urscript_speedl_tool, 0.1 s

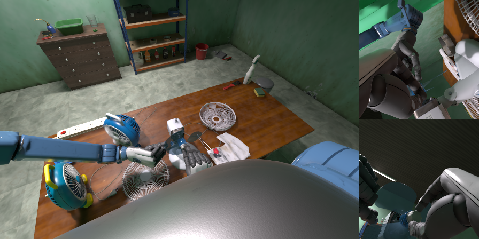R 30 686 371, -38 0 92, 16 -98 7, 11, tips 21 44 176, 22 90 178, 9 64 89, -14 61 80, -31 59 72. L -80 700 402, 67 18 72, -72 -8 69, 0, tips 12 -65 172, 24 -71 178, 9 -64 89, -14 -61 79, -31 -59 72. Camera 915, 0 77 64, 100 0 0

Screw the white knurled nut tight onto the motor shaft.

speedl(in_tool([0.000, 0.000, 0.000, 0.00, 0.00, 0.00]), a=5) # right
rq_move(225) # right
set_thumb([-0.015, -0.050, 0.005]) # right
set_index([0.005, 0.051, 0.005]) # right
set_middle([0.000, -0.005, 0.011]) # right
set_ring([0.000, -0.001, 0.016]) # right
set_little([0.004, -0.005, 0.011]) # right
speedl(in_tool([0.000, 0.000, 0.000, 0.00, 0.00, 0.00]), a=5) # left
rq_move(255) # left
set_thumb([0.000, 0.000, 0.000]) # left
set_index([0.000, 0.000, 0.000]) # left
set_middle([0.000, 0.000, 0.000]) # left
set_ring([0.000, 0.000, 0.000]) # left
set_little([0.000, 0.000, 0.000]) # left
